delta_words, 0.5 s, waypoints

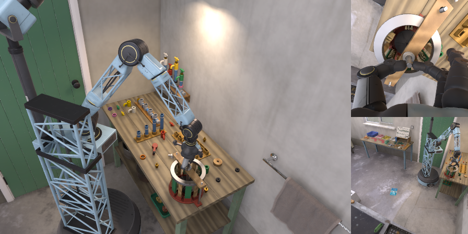R 129 1078 1004, 3 100 5, 48 -6 88, 12, tips 0 -19 153, 30 100 174, 0 16 156, -30 99 174. Base. Camera 1291, 3 59 80, 100 -5 0

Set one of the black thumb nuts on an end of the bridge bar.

R right 65 up 31 away 23 cw 7 tipleft 1 open 24t500488504i500519487m500512503r500519489 B500500500
